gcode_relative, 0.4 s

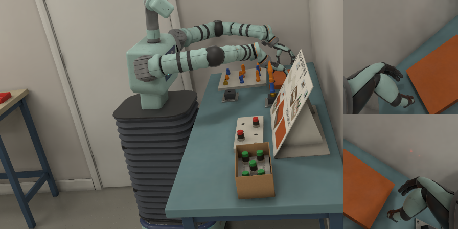R 613 89 54, 2 20 -98, 99 -12 0, 49, tips 13 8 104, 18 70 105, 4 71 105. L 624 343 52, 1 -20 -98, -100 -4 0, 50, tips 13 -8 104, 18 -70 105, 4 -70 105. Base. Camera 814 -1891 823, -34 85 -39, 94 29 -19

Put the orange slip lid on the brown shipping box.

T1 G91 G1 X2.0 Y-0.6 Z-1.6 A0.0 B0.0 C0.0 S49.8
T2 G91 G1 X0.9 Y1.8 Z0.0 A-0.7 B0.2 C0.2 S49.6
